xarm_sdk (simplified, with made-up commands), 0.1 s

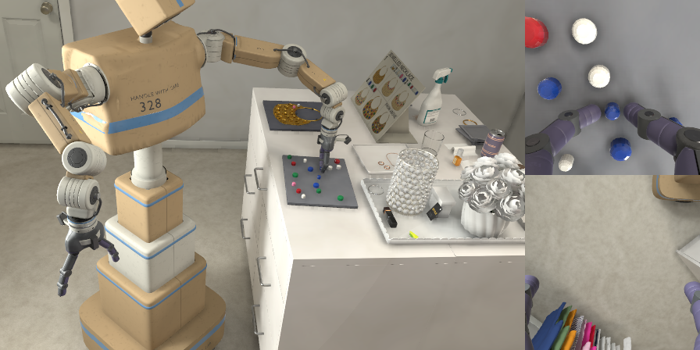R 405 -525 176, 0 0 -100, 0 100 0, 126, tips 0 -74 146, 0 74 147. L 441 479 28, 0 0 -100, 65 -76 0, 20, tips 0 18 146, 0 -18 147. Base. Camera 1188 -994 1071, -47 68 -56, 78 62 9
right.set_servo_cartesian([405.1, -525.4, 175.9, 179.9, -0.2, -180.0])
right.set_gripper_position(850)
right.move_thumb(0.0, -74.4, 146.1)
right.move_index(0.0, 73.6, 146.7)
left.set_servo_cartesian([440.8, 479.5, 27.8, 179.9, -0.1, 40.8])
left.set_gripper_position(133)
left.move_thumb(0.0, 18.1, 146.1)
left.move_index(0.0, -18.2, 146.6)
base.move(0.0, 0.0, 0.0)

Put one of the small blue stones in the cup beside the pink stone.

right.set_servo_cartesian([405.0, -525.5, 175.9, 179.9, -0.1, -180.0])
left.set_servo_cartesian([440.0, 478.9, 26.4, 180.0, 0.0, 40.8])
left.set_gripper_position(141)
left.move_thumb(0.0, 18.6, 146.3)
left.move_index(0.0, -18.2, 146.7)
